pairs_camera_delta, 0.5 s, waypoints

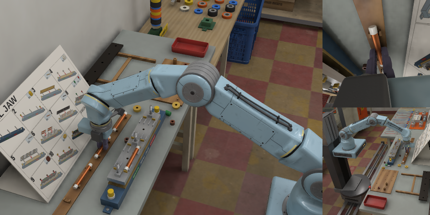R -188 124 1342, 0 75 66, -93 -24 28, 11. Base. Camera 1003, 0 -75 -66

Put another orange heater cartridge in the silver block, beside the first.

position x=+20 y=-17 z=-41 rotation rx=+0.0 ry=+0.2 rz=-0.2 grip=-6 | base forward=+0 left=+0 turn_left=+0.0
